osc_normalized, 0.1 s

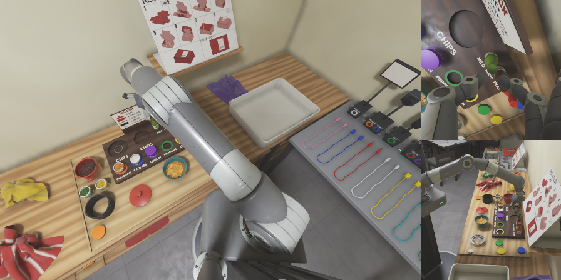R 600 500 177, 3 3 -100, 100 1 3, 22, tips 0 -23 176, 30 121 160, 0 22 178, -30 125 156. Base. Camera 7 160 922, 51 2 -86, 4 -100 0

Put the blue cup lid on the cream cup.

[-0.015, -0.078, 0.005, 0.034, -0.005, -0.069, 0.77, 0.000, 0.000, 0.000, 0.000, 0.000, 0.000, 0.000, -0.010, -0.009, 0.000, 0.000, 0.000, 0.000, 0.000, 0.000]
